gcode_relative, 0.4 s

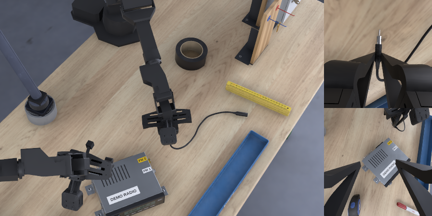R 322 -182 213, 7 54 -84, 98 11 16, 66. L 431 75 43, 16 -3 -99, 87 48 13, 10. Camera 708 -735 1481, -20 52 -83, 91 41 4

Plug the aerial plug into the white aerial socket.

T2 G91 G1 X12.7 Y-15.4 Z3.5 A-7.4 B4.8 C22.4 S0.5
